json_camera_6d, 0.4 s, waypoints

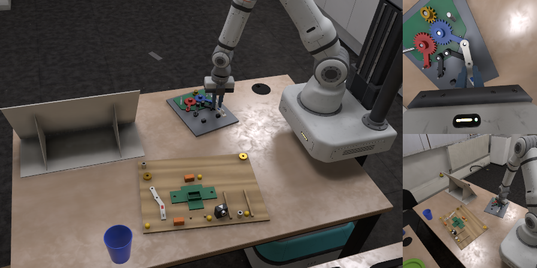R 62 -119 1647, -7 74 67, 99 -3 13, 13. Base. Camera 1076, 6 -74 -67
{"arm": {"position": [0.062, -0.119, 1.647], "rotation": [-0.120, -0.676, 0.727, 0.991, -0.032, 0.134], "gripper": 0.013}, "base": [0.000, 0.000, 0.000]}

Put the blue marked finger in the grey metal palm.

{"arm": {"position": [0.061, -0.110, 1.655], "rotation": [-0.115, -0.677, 0.727, 0.991, -0.027, 0.132], "gripper": 0.000}, "base": [0.000, 0.000, 0.000]}
